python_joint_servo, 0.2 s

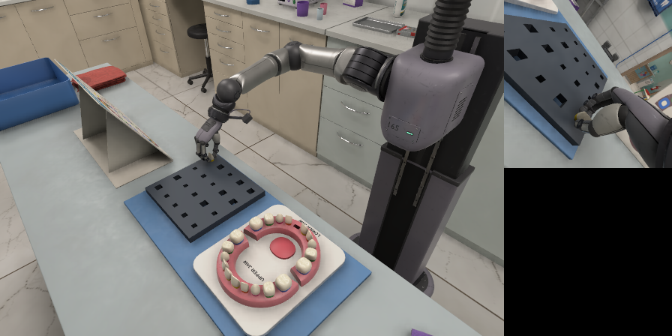R joints 130 101 46 109 -107 -52 14, 446 -402 44, 0 0 -100, 100 -1 0, 11, tips 13 28 105, 20 52 105, 6 51 106, -9 34 55. Torso joints 757. Base. Camera 837 300 645, -47 -61 -64, -76 64 -5
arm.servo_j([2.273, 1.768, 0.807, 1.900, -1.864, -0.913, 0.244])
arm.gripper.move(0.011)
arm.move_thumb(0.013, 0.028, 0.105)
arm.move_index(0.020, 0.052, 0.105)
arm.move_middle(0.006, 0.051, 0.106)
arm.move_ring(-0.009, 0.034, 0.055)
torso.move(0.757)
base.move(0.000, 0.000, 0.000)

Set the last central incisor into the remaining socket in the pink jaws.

arm.servo_j([2.285, 1.771, 0.833, 1.907, -1.853, -0.949, 0.239])
arm.gripper.move(0.000)
arm.move_thumb(0.013, 0.029, 0.105)
arm.move_index(0.020, 0.048, 0.106)
arm.move_ring(-0.009, 0.033, 0.055)
